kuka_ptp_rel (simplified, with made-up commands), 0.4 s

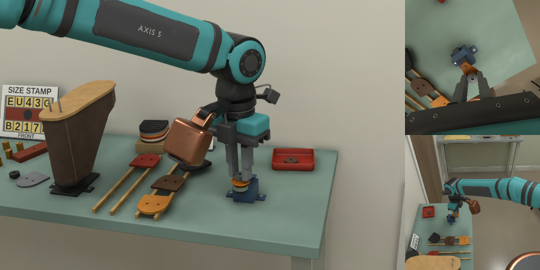R joints 57 10 105 0 64 165, 421 -564 77, 0 0 -100, -67 -74 0, 21. Camera -441 -499 534, 92 0 -40, -3 -100 -7

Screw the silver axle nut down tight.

PTP_REL {A1 -0.06, A2 0.02, A3 -0.03, A4 -0.29, A5 -0.11, A6 0.08}
GRIP(36.1)
